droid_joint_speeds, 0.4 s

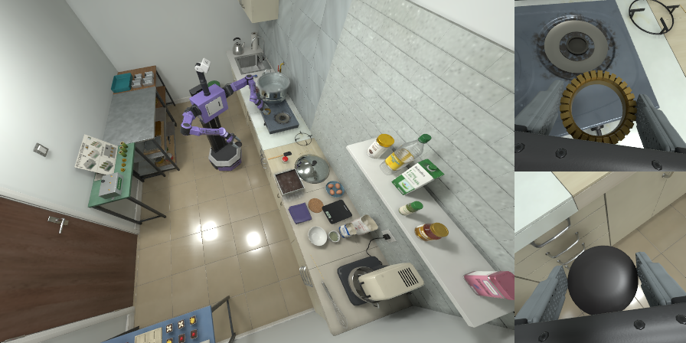R joints 111 41 53 117 36 40 60, 545 -67 133, 58 38 -72, 55 -83 1, 83. L joints 129 89 52 130 16 99 52, 489 431 225, 56 44 -70, 62 -79 1, 86. Torso joints 751. Base. Camera 1548 -697 1553, -38 33 -87, 70 71 -4

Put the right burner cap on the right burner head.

[0.01, 0.02, -0.01, 0.01, 0.00, -0.01, -0.01, 0.18, -0.01, -0.03, -0.01, -0.01, 0.01, -0.01, 0.03, 0.16, 0.000, -0.072, -0.002, 0.117]
